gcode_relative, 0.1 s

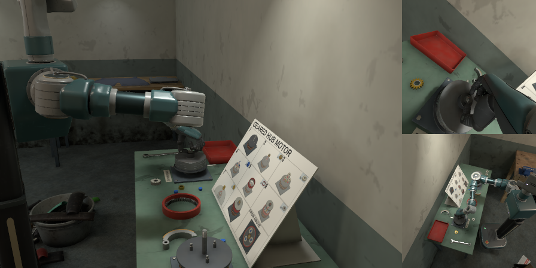R 541 -15 90, 0 1 -100, 96 -28 0, 14, tips 17 27 107, 17 67 108, 6 44 74, -10 40 66, -21 39 60. Base. Camera -41 -1104 585, 47 82 -32, 87 -50 1

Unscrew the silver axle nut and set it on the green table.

G91 G1 X-0.7 Y0.5 Z-0.2 A0.1 B-0.3 C-12.2 S14.0
